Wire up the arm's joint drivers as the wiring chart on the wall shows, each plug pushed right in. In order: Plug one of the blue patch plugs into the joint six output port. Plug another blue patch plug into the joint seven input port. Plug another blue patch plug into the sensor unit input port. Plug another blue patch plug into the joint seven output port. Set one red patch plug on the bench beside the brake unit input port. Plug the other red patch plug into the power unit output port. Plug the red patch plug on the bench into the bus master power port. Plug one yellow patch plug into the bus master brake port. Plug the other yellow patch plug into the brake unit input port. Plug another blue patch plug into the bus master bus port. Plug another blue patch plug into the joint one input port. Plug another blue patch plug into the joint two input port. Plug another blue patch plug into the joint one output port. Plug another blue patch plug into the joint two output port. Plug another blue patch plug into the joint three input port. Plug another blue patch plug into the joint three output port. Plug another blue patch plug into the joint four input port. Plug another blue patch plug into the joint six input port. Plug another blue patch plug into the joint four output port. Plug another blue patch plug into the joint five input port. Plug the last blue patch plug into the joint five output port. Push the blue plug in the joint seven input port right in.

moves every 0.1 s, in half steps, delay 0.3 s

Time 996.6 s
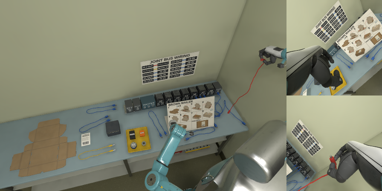C551 R671682453497595530467470590003t519533607i518557608m506545563e714668361 L540773392501600500514500401016t517475606i517431608m506456575e507740305

R505522482502502504500
R501512491t500507497i501494497
Rt500505497i500495497
hold
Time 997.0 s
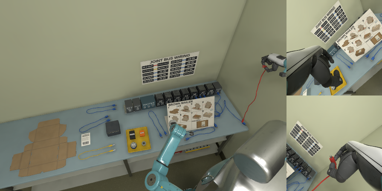C551 R673689447493594533471466589003t519534607i519557608m506545563e718672350 L540773391501600500514500401016t517475606i517431608m506456575e507740305

hold
hold
hold
hold
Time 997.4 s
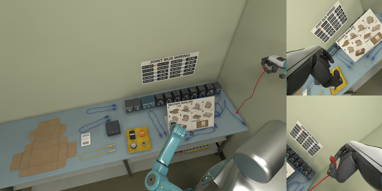C551 R673690446493594534471466589003t519533607i518557608m506545563e718672348 L540773392501600500514500401016t517475606i517431608m506456575e507740305

hold
hold
hold
hold
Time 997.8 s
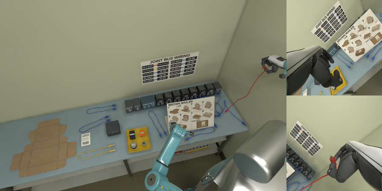C551 R673690446493594534471466589003t519533607i518557608m506545563e718672348 L540773392501600500514500401016t517475606i517431608m506456575e507740305

hold
hold
hold
hold
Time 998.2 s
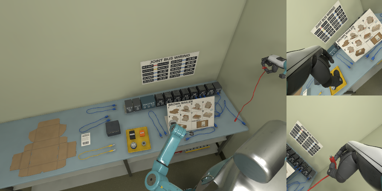C551 R673690446493594534471466589003t519533607i518557608m506545563e718672348 L540773392501600500514500401016t517475606i517431608m506456575e507740305

hold
hold
hold
hold
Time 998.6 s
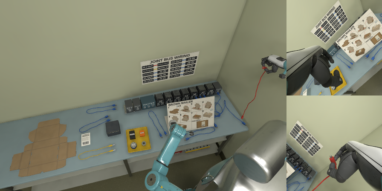C551 R673690446493594534471466589003t519533607i518557608m506545563e718672348 L540773392501600500514500401016t517475606i517431608m506456575e507740305

hold
hold
hold
hold
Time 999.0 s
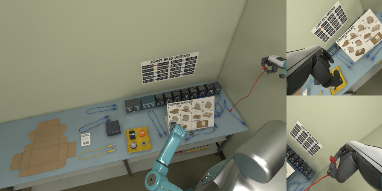C551 R673690446493594534471466589003t519533607i518557608m506545563e718672348 L540773392501600500514500401016t517475606i517431608m506456575e507740305

hold
hold
hold
hold
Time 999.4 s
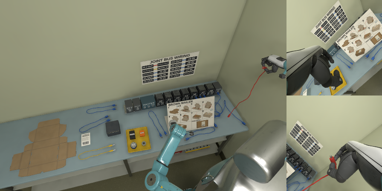C551 R673690446493594534471466589003t519533607i518557608m506545563e718672348 L540773392501600500514500401016t517475606i517431608m506456575e507740305

hold
hold
hold
hold
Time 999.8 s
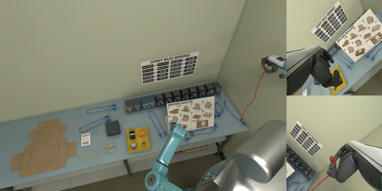C551 R673690446493594534471466589003t519533607i518557608m506545563e718672348 L540773392501600500514500401016t517475606i517431608m506456575e507740305

hold
hold
Rt499506497
hold
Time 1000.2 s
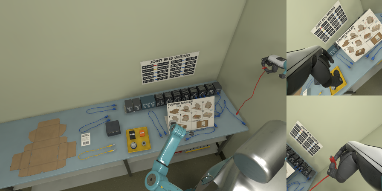C551 R673690446493594534471466589003t519533607i518557608m506545563e718672348 L540773392501600500514500401016t517475606i517431608m506456575e507740305

hold
B504504496
B514512486
R496498499 B525521474
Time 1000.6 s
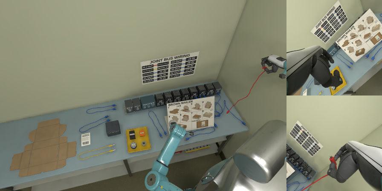C551 R673690446493594534471466589003t518534607i518558608m506545563e718672348 L540773392501600500514500401016t517475606i517431608m506456575e507740305

B535529465
B541534459
B542535457
B539532460
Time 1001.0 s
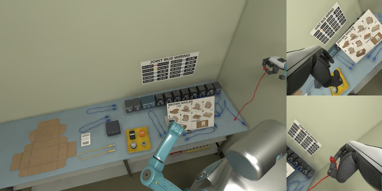C551 R673690444494594534477465591003t518534606i518558608m506545563e713672344 L536773397500600500508500400016t517475606i517431608m506456575e500740311

B532527467
R507502500 B522519477
B510509489
B505506493
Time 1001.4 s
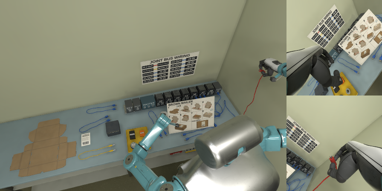C551 R666689439499594535488466593003t518534606i518558608m506545563e695672335 L525773410501600500496500400016t517475606i517431608m506456575e480740329

B509513487
B519525475
B528535466
B533542460
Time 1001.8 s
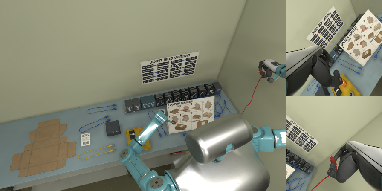C551 R666690437500594534492466594003t518534606i518558608m506545563e688672332 L523773414500600500491500400016t517475606i517431608m506456575e472740336

B534544458
B532540461
B526533467
B518523477
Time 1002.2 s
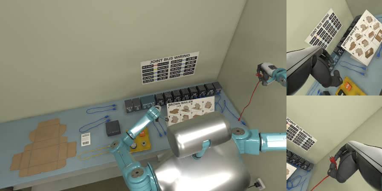C551 R658689431504594534502466594003t518534606i518558608m506545563e672672324 L514773423501600500481500402016t517475606i517431608m506456575e458740349

B508511489
B504507493
B507515487
B513528475
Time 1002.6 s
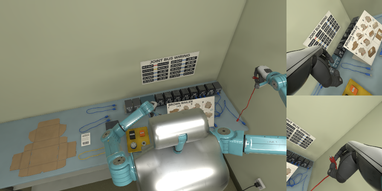C551 R652689426508594534511466593003t518534606i518558608m506545563e654672317 L508773431501600500472500404016t517475606i517431608m506456575e444740364

B520540465
B524548459
B525550458
B523546461
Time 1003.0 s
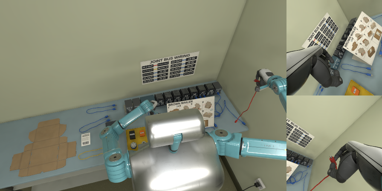C551 R652690419508594533516466593003t518534606i518558608m506545563e647672313 L508773432500600500466500406016t517475606i517431608m506456575e439740370

B519538467
B513527477
B506513489
B502507493
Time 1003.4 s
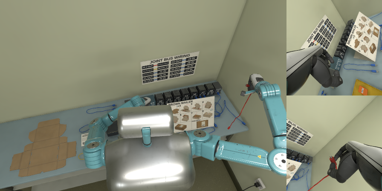C551 R637689410513594532527466590003t518534606i518558608m506545563e622672304 L496773441501600500455500411016t517475606i517431608m506456575e423740386

B503515487
B507531475
B511544466
B514552460
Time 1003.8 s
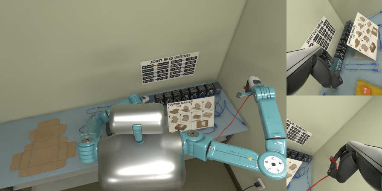C551 R635690406514594531531466589003t518534606i518558608m506545563e612672301 L495773443500600500451500413016t517475606i517431608m506456575e417740393

Ri501494497 B514554458
B513550461
B510541468
B507528477
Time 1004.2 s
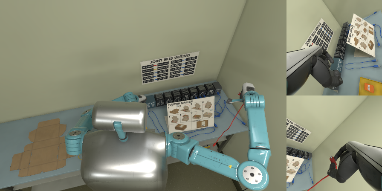C551 R621689395518594530540465585003t518534606i518558608m506545563e591672293 L486773446501600500442500418016t517475606i517431608m506456575e406740404

B503513488
hold
hold
hold
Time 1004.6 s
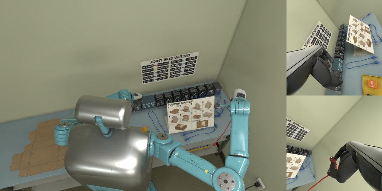C551 R610689386521594528548466581003t518534606i518558608m506545563e568672287 L481773450501600499435500424016t517475606i517431608m506456575e395740416

hold
hold
hold
hold
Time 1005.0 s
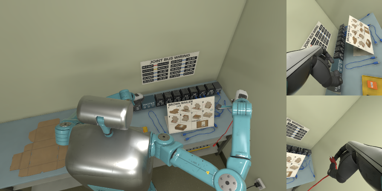C551 R612690386520594528548466581003t518534606i518558608m506545563e568672287 L483773449500600500435500424016t517475606i517431608m506456575e395740417

hold
hold
hold
hold
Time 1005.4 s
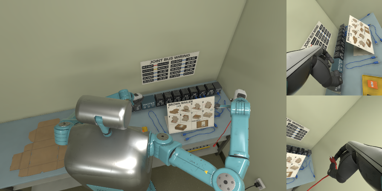C551 R611690386520594528548466581003t518534606i518558608m506545563e567672287 L482773449500600500435500424016t517475606i517431608m506456575e395740417

hold
hold
hold
hold
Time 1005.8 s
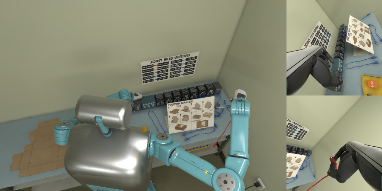C551 R611690386520594528548466581003t518534606i518558608m506545563e567672287 L481773450500600500435500424016t517475606i517431608m506456575e395740417

hold
L486498502500498500500
L470494504500494500500
L445490508500488500500
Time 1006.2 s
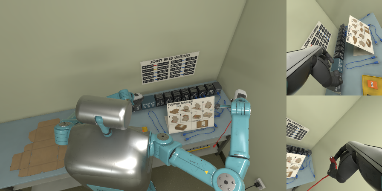C551 R611690386520594528548466581003t518534606i518558608m506545563e567672287 L482773450500600500435500424016t517475606i517431608m506456575e395740417

L424484510500484500500
L405482513499480502500
L392478514499478502500
L388476514499476502500
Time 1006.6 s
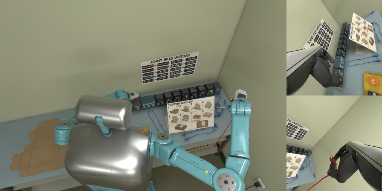C551 R611690386520594528548466581003t518534606i518558608m506545563e567672287 L473771451501600500440500420016t517475606i517431608m506456575e390741416

L387474511498474503500e417478483
L387470508499474504500
L389468505499474504500
L388470502499472504500
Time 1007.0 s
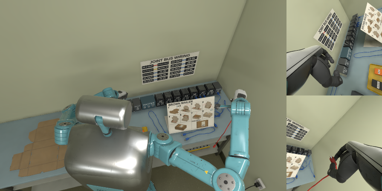C551 R611690386520594528548466581003t518534606i518558608m506545563e567672287 L450766453500600499454500411016t517475606i517431608m506456575e373739413

L387470501499472504500
L387472501499470502500
L387474501499470502500
L385476500500468500500
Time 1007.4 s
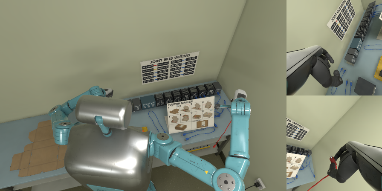C551 R611690386520594528548466581003t518534606i518558608m506545563e567672287 L426760454498600499473499404016t517475606i517431608m506456575e356734407

L387476501501468498500e427442444
L397478500502472497500e437442443
L412482499502476497500e452452447
L438488498501482498500e471466462
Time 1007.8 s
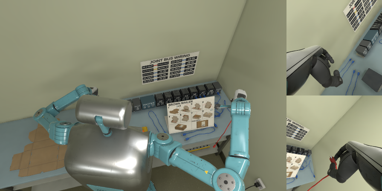C551 R611690386520594528548466581003t518534606i518558608m506545563e567672287 L401754454498600499496499400016t517475606i517431608m506456575e340726397

L460492501500488500500e482474477
L482498502
hold
L500500500
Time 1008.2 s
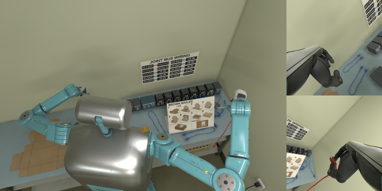C551 R611690386520594528548466581003t518534606i518558608m506545563e567672287 L384751454500600500512500401016t517475606i517431608m506456575e330715386

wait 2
R498502503
R492508514502496501500
R485514528502492501500e520518514
R477518543503490502500e529528521
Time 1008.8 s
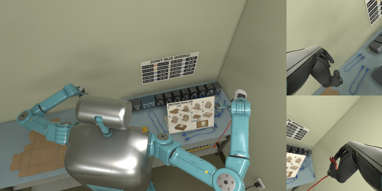C551 R611690386520594528548466581003t518534606i518558608m506545563e567672287 L383750454500600500513500401016t517475606i517431608m506456575e329713385

R466520555504488501500e535532530
R457520565506484502500e539534538
R446518572505480503500e545542547
R436514577505478503500e547546558
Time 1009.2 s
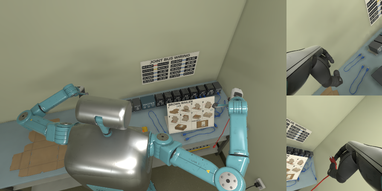C551 R608692391518594530544465582003t518534606i518558608m506545563e571675290 L383750454500600500513500401016t517475606i517431608m506456575e329714385

R426508580507478505500e546548570
R416502580507476505500e544548580
R403492581507472505500e540546592
R389486581508468506500e532534601
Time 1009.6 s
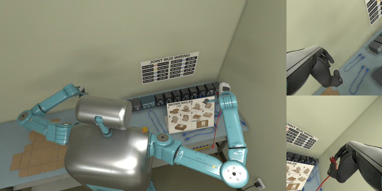C551 R596696407512593536533463586003t518534606i518558608m506545563e580684300 L383750454500600500513500401016t517475606i517431608m506456575e329714385

R374478578508466506500
R359468572507464507500e513510617
R343460563507462507500e503492617 Le498496499
R332456550506460509500e492474612
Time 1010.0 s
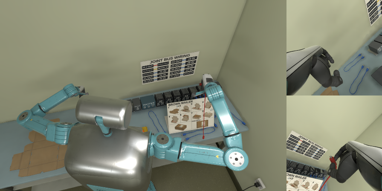C551 R575695424500591542517459590003t518534606i518558608m506545563e589693319 L383750454500600500513500401016t517475606i517431608m506456575e329714385

R325452533506460509500t500507497e482460605
R325456516505460511500t500508497i501492496e475456595
R331460500505462511500t500509496i502491495e468452583
R340468487505464511500t501510495i502490494e465454571
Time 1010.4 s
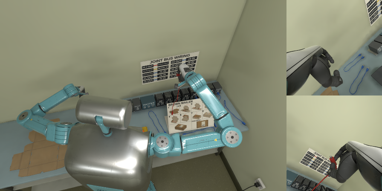C551 R542687438484589543494455589003t518534606i518558608m506545563e589692345 L383751454500600500513500401016t517475606i517431608m506456575e328713385

R354476478505468511500t501511494i502489493e463456559
R373484472503474510500t501512494e464462551
R394490469501478508500e468470541
R418496471500482507500e474476530
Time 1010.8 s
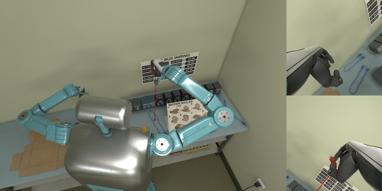C551 R505678438466586539473452583003t518534607i518558608m506545563e582681363 L383751454500600500513500401016t517475606i517431608m506456575e329713385

R442500478501488506500t500510495i502490494e482484519
R468500487500492503500t500509496i502491495e490490510
R489500495t500506497i501494497m500500499
Rt500505497 L500500500
